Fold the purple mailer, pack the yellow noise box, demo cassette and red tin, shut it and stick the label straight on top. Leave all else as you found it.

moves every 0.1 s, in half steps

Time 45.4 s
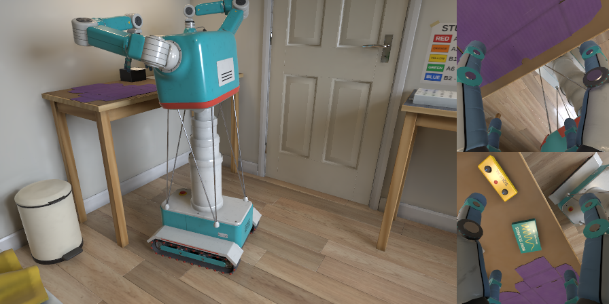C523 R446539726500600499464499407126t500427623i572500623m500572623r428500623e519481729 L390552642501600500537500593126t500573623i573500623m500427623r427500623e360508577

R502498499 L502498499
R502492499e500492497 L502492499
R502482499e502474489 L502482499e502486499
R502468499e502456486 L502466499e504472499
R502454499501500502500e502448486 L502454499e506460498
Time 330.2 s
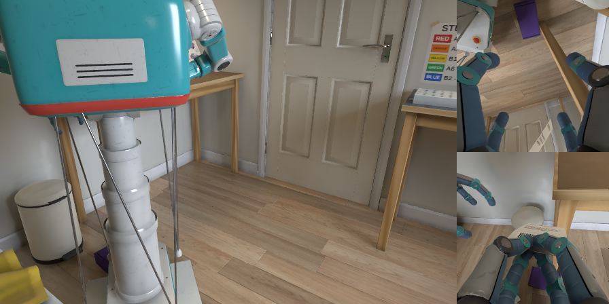C523 R385582559418544535556571541000t500493623i507500623m500506624r495500622e490533569 L345592538516595527402512517100t500557623i557500623m500444623r443500623e278511493

R495608504496500495500t498512493 L512556516
R495606504t498512493 L509554516504502499500
R496596505498500497500t498512493 L509548516504502499500
R497574502498500497500t498512493 L507538510503502500500e512542496
R498546501t498512493 L505524506e508530494
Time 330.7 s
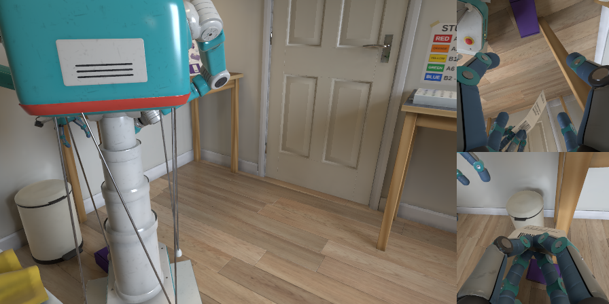C523 R383609560419548534559571540000t500493623i507500623m500506624r495500622e487548560 L347606543517594529403512519100t500557623i557500623m500444623r443500623e282523495

R500520500t498512493
Rt498512493
Rt498512493
Rt498512493
Rt498512493
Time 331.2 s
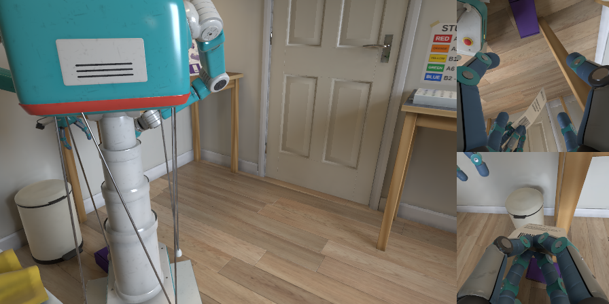C523 R383612560419548534559571539000t500493623i507500623m500506624r495500622e487549558 L347608543517594529403511520100t500557623i557500623m500444623r443500623e282525494

Rt498512493
R498496501t498512493
Rt498512492 L502498499
Rt498512492
Rt498512493
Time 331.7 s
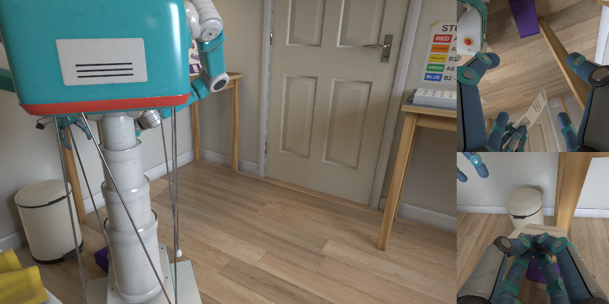C523 R383612560419548534559571539000t500493623i507500623m500506624r495500622e486549559 L347608543517594529403511520100t500557623i557500623m500444623r443500623e283525494

Rt498512493
Rt498512493
R499500498t498512493 L500500500e498510494
R500506497t498512493 L500506500e499526486
R500512497t498512493e501516502 L499514498e499540478
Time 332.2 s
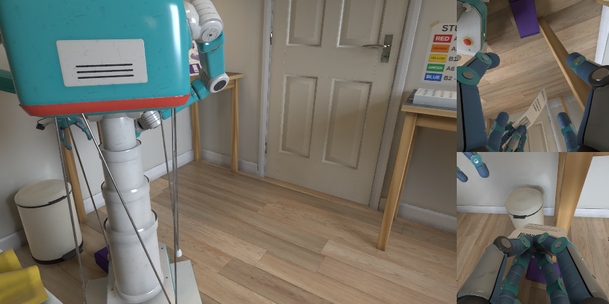C523 R383613560419548534559571539000t500493623i507500623m500506624r495500622e486550559 L347608543517594529403511520100t500557623i557500623m500444623r443500623e282527493

R502520499t498512493e501522502 L500520497e499548478
R500526500t498512493e501530504 L502526499e498554481
R500532500t498512493e501536504 L502532499e500558483
R502538499t498512493e501540504 L500538497e501564482
R500544497t498512493e501546502 L500544500e503568480
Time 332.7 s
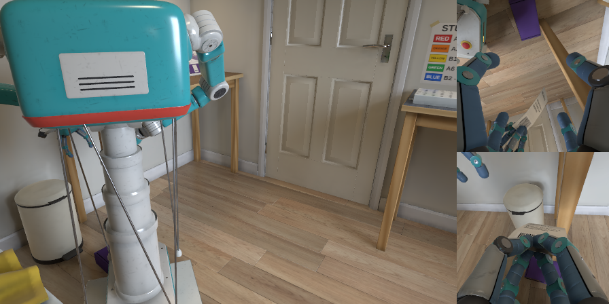C523 R383621560419548534559571539000t500493623i507500623m500506624r495500622e486558559 L347617543517594529403511520100t500557623i557500623m500444623r443500623e283542488

R499548498t498512493e499550498 L500548500e504570482
R499550498t498512493e499550498 L502550499499500498500e504568485
R502544499t498512492e501546502 L502544499e503562488
R502540499t498512492e502544503 L499540498e502558489
R500538500499500498500t498512493e501542504 L499538498e501554492
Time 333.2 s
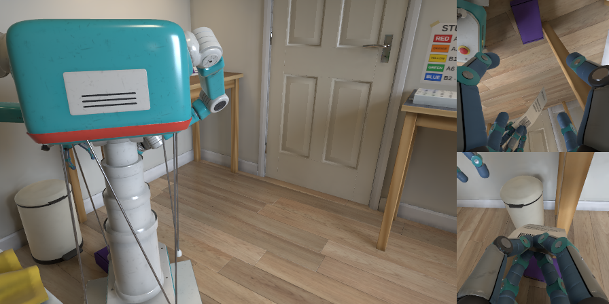C523 R383634560419548534559571539000t500493623i507500623m500506624r495500622e486571559 L347630543518594529403512520100t500557623i557500623m500444623r443500623e283560484

R499538498t498512493e501544504 L502538499e502554493
R499538498t498512493e501544504 L502540499e502556493
R502538499t498512493e502544506 L500538497e501554494
R502538499t498512493e502544506 L500538500e501554494
R502542499t498512493e501546504 L500542500e502556493
